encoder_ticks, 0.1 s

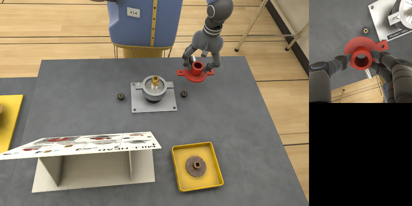R joints 137 0 -101 111 -59 39 -40, 494 239 140, 0 2 -100, -37 -93 -1, 41, tips 0 -32 176, 15 33 178, -15 32 178. Torso joints 455. Base. Camera 1050 8 763, -51 6 -86, 0 100 7
3612,2045,894,3310,1379,2492,1588,41,0,-32,176,15,33,178,-15,32,178,455,0,0,2048

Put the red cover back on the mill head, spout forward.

3641,2089,885,3312,1363,2532,1544,27,0,-8,167,15,12,172,-15,13,173,455,0,0,2048
